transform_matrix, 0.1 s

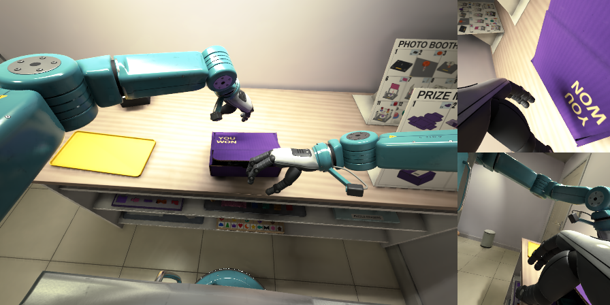R 365 -57 141, -32 53 -78, 30 84 45, 40, tips 15 19 125, 22 74 125, 4 75 125. L 599 39 133, 26 39 -88, -37 89 29, 92, tips 15 7 124, 21 -100 125, 4 -100 125. Base. Head 5 54. Camera 152 6 563, 58 5 -81, 8 -100 0
right matrix: -0.899 0.295 -0.323 0.365 0.085 0.842 0.532 -0.057 0.429 0.451 -0.783 0.141; gripper: 0.040; thumb: 0.015 0.019 0.125; index: 0.022 0.074 0.125; middle: 0.004 0.075 0.125
left matrix: -0.894 -0.366 0.257 0.599 -0.249 0.885 0.393 0.039 -0.371 0.287 -0.883 0.133; gripper: 0.092; thumb: 0.015 0.007 0.124; index: 0.021 -0.100 0.125; middle: 0.004 -0.100 0.125
base: 0.000 0.000 0.000
head: 0.079 0.948

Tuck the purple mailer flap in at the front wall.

right matrix: -0.896 0.299 -0.329 0.368 0.086 0.843 0.532 -0.057 0.437 0.448 -0.780 0.143
left matrix: -0.903 -0.364 0.227 0.603 -0.238 0.866 0.439 0.030 -0.357 0.342 -0.869 0.130; thumb: 0.015 0.008 0.125; index: 0.021 -0.101 0.125
head: 0.078 0.949
